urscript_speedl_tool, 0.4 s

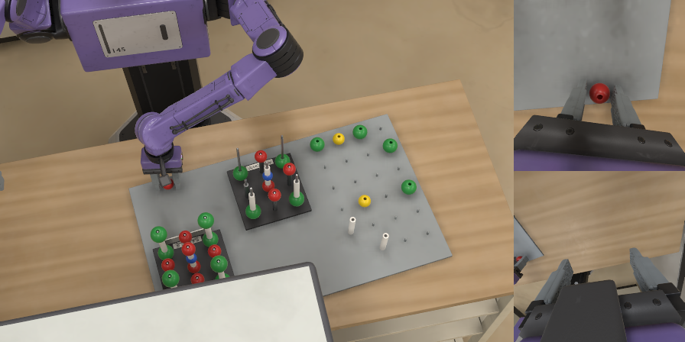R -663 1454 744, 0 100 0, -99 0 -12, 94. L -294 1716 877, 1 99 -14, -100 0 -3, 40. Base. Camera 2542, -4 88 47, 100 4 0

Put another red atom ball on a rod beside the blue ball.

speedl(in_tool([0.000, 0.000, 0.000, 0.00, 0.00, 0.00]), a=5) # right
rq_move(0) # right
speedl(in_tool([0.000, 0.000, 0.000, 0.00, 0.00, 0.00]), a=5) # left
rq_move(198) # left
set_base([0.000, 0.000, 0.000])
